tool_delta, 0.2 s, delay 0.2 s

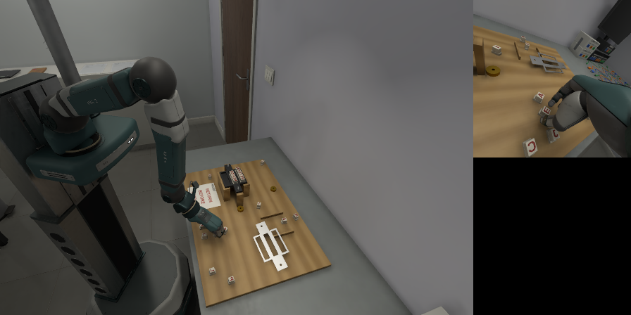R -74 731 502, 10 98 17, 86 0 -51, 12, tips 15 27 124, 15 66 125, 7 43 74. Base. Camera 773, 0 61 79, 100 -1 0

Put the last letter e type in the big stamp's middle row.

R501500502500501500488t500508500i500491500m500500500 B500500500
